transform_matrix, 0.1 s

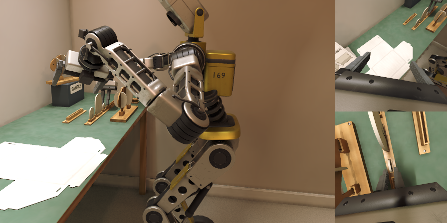R 513 -298 48, 0 33 -94, 100 0 0, 16. L 363 368 276, 57 -50 -65, -79 -55 -27, 110. Base. Camera -3 1155 443, 11 -95 -28, -99 -13 4
right matrix: -0.001 1.000 0.002 0.513 0.945 0.000 0.328 -0.298 0.328 0.002 -0.945 0.048; gripper: 0.016
left matrix: 0.230 -0.790 0.569 0.363 -0.668 -0.553 -0.498 0.368 0.708 -0.265 -0.654 0.276; gripper: 0.110
base: 0.000 0.000 0.000

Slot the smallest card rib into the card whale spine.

right matrix: -0.001 1.000 0.003 0.513 0.945 -0.001 0.327 -0.298 0.327 0.003 -0.945 0.038
left matrix: 0.230 -0.790 0.569 0.363 -0.667 -0.553 -0.498 0.369 0.708 -0.265 -0.654 0.276
